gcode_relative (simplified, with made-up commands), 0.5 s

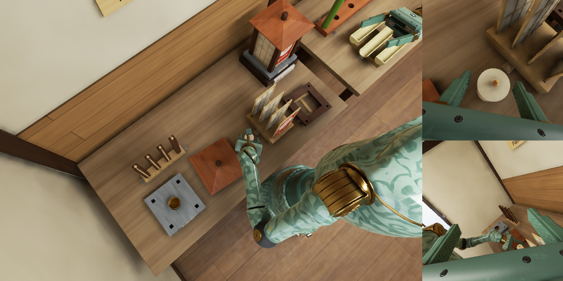R 393 -125 567, 15 99 -7, 92 -17 -35, 110. L 375 249 68, 51 -42 -75, -63 -77 1, 70. Base. Camera 132 575 1215, 26 -13 -96, -44 -90 1

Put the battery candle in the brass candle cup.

T2 G91 G1 X2.3 Y-1.6 Z-3.8 A0.3 B-0.2 C0.0 S29.9
